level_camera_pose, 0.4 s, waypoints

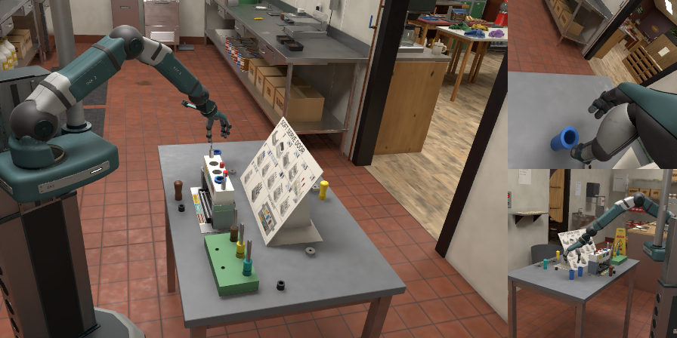R -97 734 1569, 0 100 0, 67 0 75, 60, tips 15 9 125, 21 84 125, 4 84 125. Base. Camera 1714, 4 49 87, 100 -7 0
R476683642500600500567500575060t500500500i500500500m500500500 B500500500

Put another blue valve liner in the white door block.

R476690642501600501567499575060
